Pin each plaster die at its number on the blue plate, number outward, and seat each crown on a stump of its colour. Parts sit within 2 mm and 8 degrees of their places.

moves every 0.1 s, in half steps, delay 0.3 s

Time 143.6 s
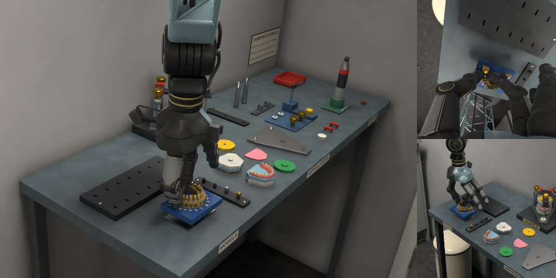C527 R497629454501600504530495595012t500478676i530613666m500513678r470613666e512459396

R509464505501504499500i500505495r500505495
R532454519501516499500i500504497r500503497e504462501
R569470540501536499500r500502498e499474518
R598490559504556498500e493490543
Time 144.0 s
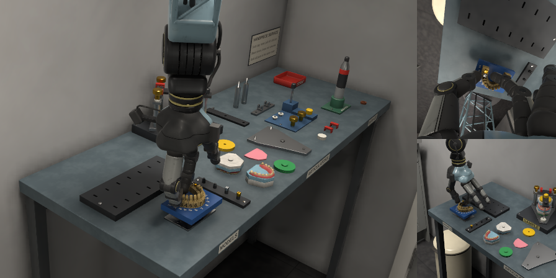C527 R498627454502600505531495595018t500478676i530622660m500519678r470622660e512456396

R607500567506566497500e489496561
R597510561504566496500e488510565
R579534547503556494500e488536560
R552554530501542496500
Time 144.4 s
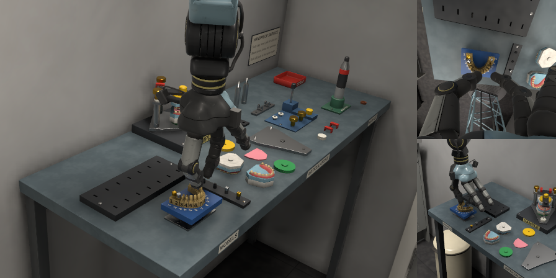C527 R513622464504600506558493581017t500478676i530625657m500519678r470624657e511453403

R523562513501524499500
R507554504501510499500
R501542499
R500524500
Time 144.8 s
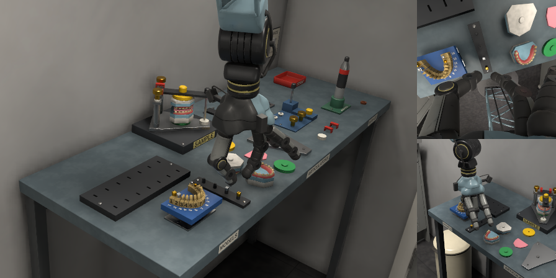C527 R527630472509599505583490555017t500478676i530625657m500519678r470624657e509461414

R499510501
hold
hold
hold
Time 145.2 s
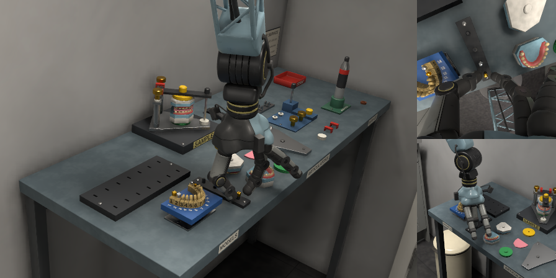C527 R527638473510599506584489553017t500478676i530624657m500519678r470624657e508467416

Rt500503500m500496500
Rt500505500m500494500
Rt500505500
Rt500505500m500494500
Rt500500499m500494500
